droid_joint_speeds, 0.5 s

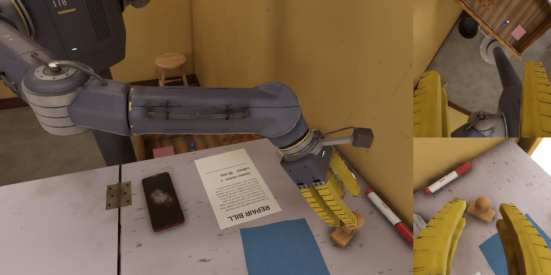R joints 86 7 -92 50 -137 58 -150, 924 -23 253, 71 13 -69, 18 -98 0, 49. L joints -16 138 50 118 -72 106 -150, 369 247 570, 0 0 -100, 15 -99 0, 110. Camera 883 -385 670, -47 57 -68, 78 63 -1

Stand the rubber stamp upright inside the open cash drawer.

[-0.09, -0.25, 0.10, -0.61, 0.23, -0.23, -0.35, 0.56, 0.00, 0.00, 0.00, 0.00, 0.00, 0.00, 0.00, 0.00]
